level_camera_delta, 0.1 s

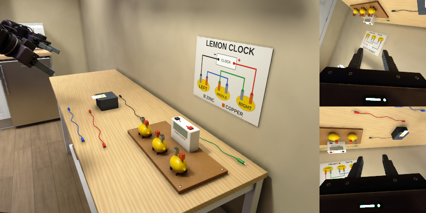R -391 195 770, 40 69 60, -74 -14 65, 46. L -550 203 1198, 87 36 -35, 23 33 92, 46. Base. Camera 574, 0 40 92, 100 0 0

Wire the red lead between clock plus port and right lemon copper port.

R540544526502506497500 L514534510507483510500 B500500500
